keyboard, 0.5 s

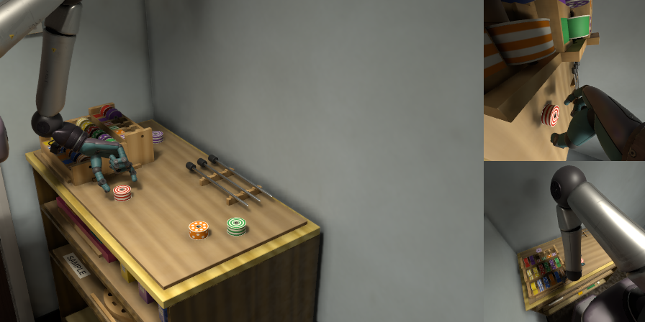R -315 731 1279, 46 71 -52, 75 0 66, 44, tips 15 6 124, 15 86 125, 7 44 73, -10 40 65, -22 40 57. Base. Camera 784, 0 46 89, 100 0 0

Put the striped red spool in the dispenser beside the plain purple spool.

> a5 f4 w2 k7 q5 l3 x1 middle -1 0 1 little 1 -1 3
